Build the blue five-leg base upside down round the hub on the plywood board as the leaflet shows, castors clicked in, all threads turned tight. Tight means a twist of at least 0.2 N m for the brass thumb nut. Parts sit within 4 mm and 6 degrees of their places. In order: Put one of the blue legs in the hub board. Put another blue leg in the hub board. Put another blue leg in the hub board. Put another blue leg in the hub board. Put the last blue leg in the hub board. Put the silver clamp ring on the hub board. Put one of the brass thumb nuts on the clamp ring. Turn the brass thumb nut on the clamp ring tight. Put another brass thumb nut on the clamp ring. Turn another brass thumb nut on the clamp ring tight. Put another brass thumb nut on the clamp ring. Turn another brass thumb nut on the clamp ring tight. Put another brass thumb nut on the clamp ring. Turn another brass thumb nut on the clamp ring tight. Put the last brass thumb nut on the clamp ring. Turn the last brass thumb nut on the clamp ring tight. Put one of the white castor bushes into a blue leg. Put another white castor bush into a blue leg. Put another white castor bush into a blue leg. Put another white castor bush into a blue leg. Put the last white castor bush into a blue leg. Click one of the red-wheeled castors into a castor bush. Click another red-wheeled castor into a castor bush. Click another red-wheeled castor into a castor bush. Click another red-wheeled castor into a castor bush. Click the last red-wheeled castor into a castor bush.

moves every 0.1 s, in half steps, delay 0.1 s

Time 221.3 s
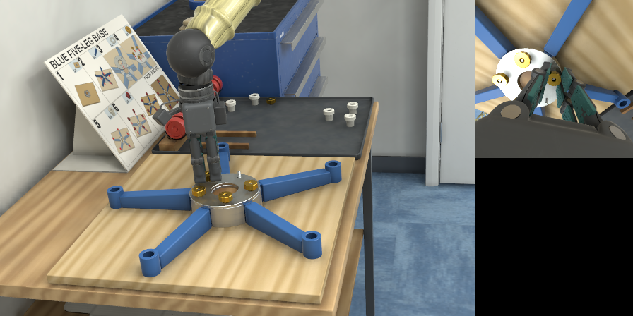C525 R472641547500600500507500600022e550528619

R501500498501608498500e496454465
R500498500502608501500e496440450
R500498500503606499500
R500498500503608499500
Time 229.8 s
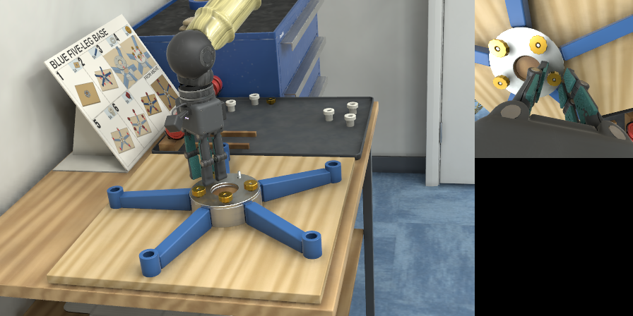C525 R472641547500600500442500582031e550533622

hold
hold
hold
R501498498500528500500
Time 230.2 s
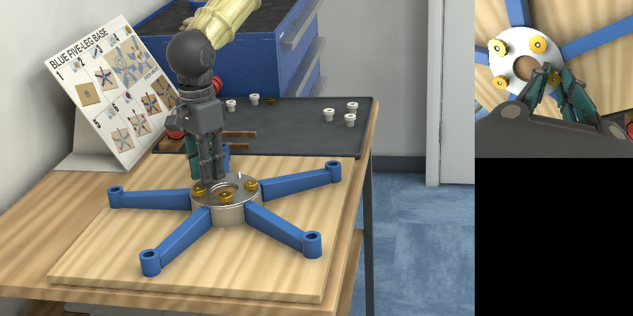C525 R472642547500600500442500582022e550533622

R501498498500570500500e498486492
R501498498502596501500
R500498500502604501500e498476485
R500498500501604498500
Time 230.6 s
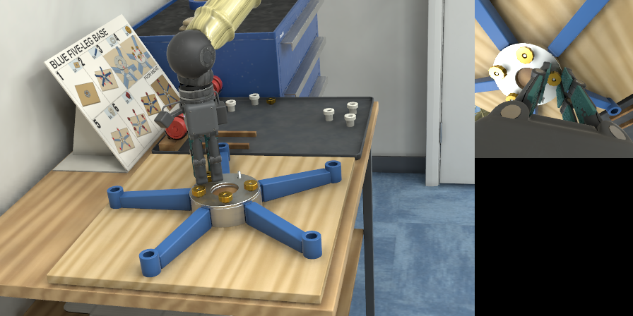C525 R472642547500600500492500600022e550530620

R500498500501604498500e498474480
R500498500503606499500
R500498500503606499500e497468475
R500498500503604499500
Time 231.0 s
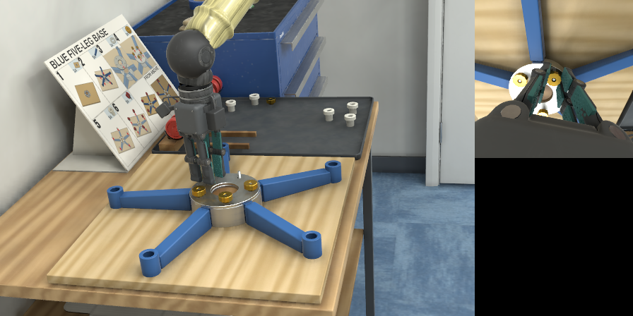C525 R472642547500600499565500576022e549524616

R500498500503604499500e498466470
R500498500503604499500
R500498500503604499500e496464465
R500498500503606499500
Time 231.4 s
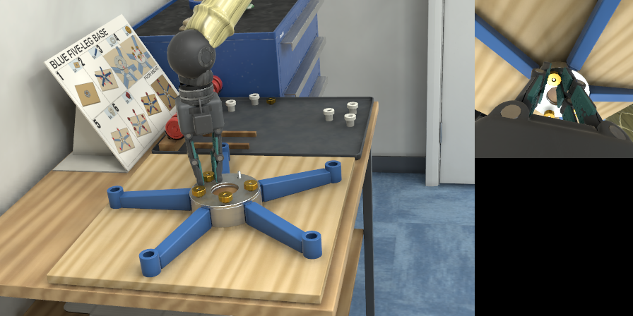C525 R472642547500600499600500508022e549517610

R500498500503606499500
R499498502503604499500e498462454
R499498502501604498500
R499498502501604498500
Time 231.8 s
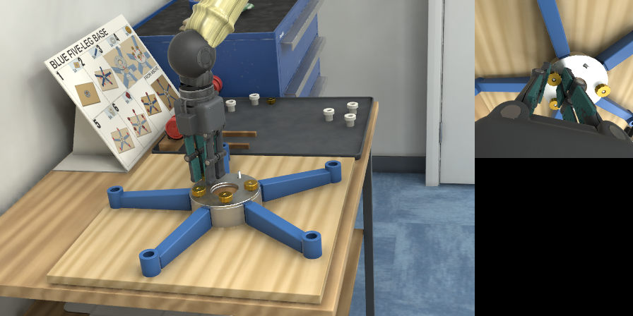C525 R472642547500600499576500435022e548509601

R499498502503604499500e497462441
R499498502503606499500
R499496502503606499500
R499496502503604499500
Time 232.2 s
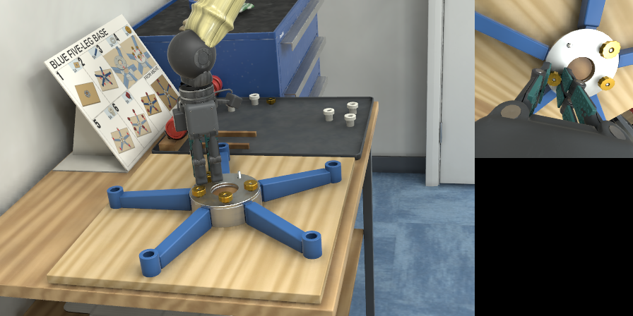C525 R472642546500600499507499400022e548502589

R499496502503604499500e499470431
R498496503503604499500
R498496503503604499500
R498496503504604500500
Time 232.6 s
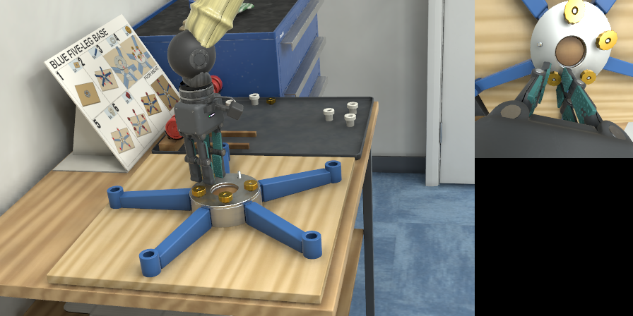C525 R472642546500600499435499424022e547496575

R498496503504604500500e501480420
R498496503504604500500
R498494503502606501500
R498494503502598501500
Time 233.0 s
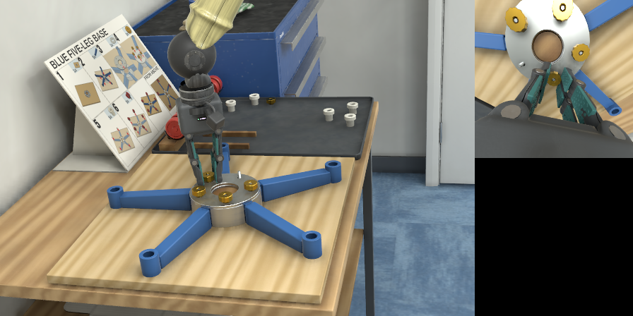C525 R472642546500600499400500492022e547492559

R497494505503584499500e503496436
R497494505503570499500
R497494505503556499500
R497494505503546502500
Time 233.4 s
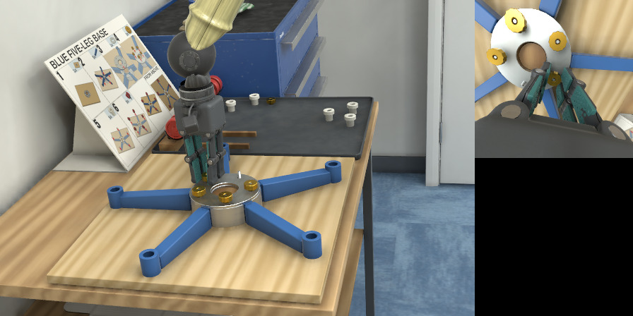C525 R472642546500600499413501550022e547491546

R497494505503542502500e503498469
R495494504502532501500
R495494504502522501500
R497494505502516501500
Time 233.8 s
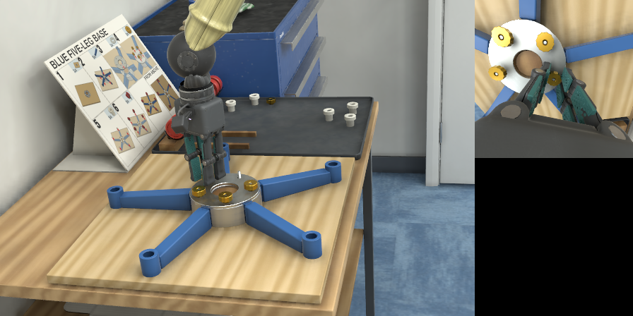C525 R472642546501600499429501571023e547491541

R497494505502512501500
R495494504502512501500
R495494504502512501500
R495494504501512503500
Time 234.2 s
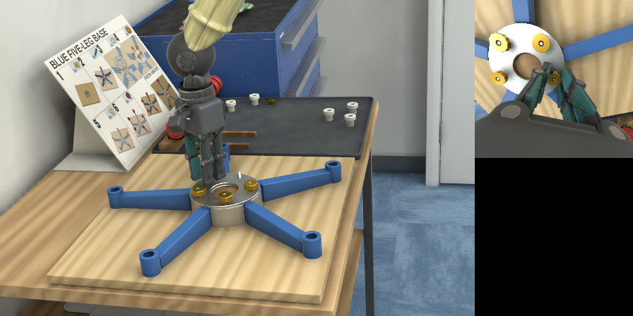C525 R472642546501600500436501577023e547492538

R497494505501512503500
R497494505502514501500
R497494505502512501500
R497494505502510501500
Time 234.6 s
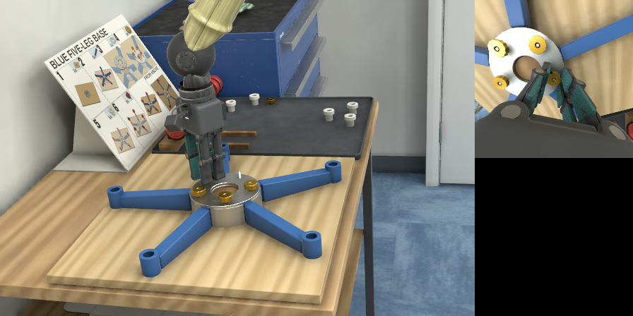C525 R472642546501600500443501582022e547492536

R497494505502510501500
R497494505502518501500
R497494505502528501500
R497496505502528501500
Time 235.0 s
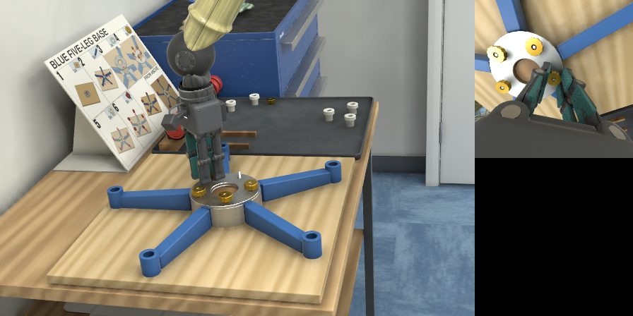C525 R472642546501600499453501588022e547492534

R497496505502520501500
R497496505502514501500
R500500500500498500500
hold
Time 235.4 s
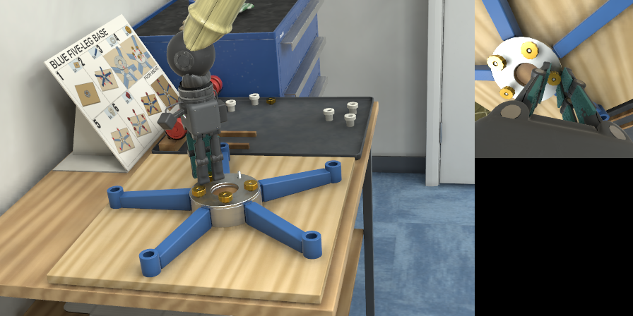C525 R472642546501600499464501593022e547493531

hold
hold
hold
R500500500500500500500
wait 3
R500500500500500500516
R500500500500498500500
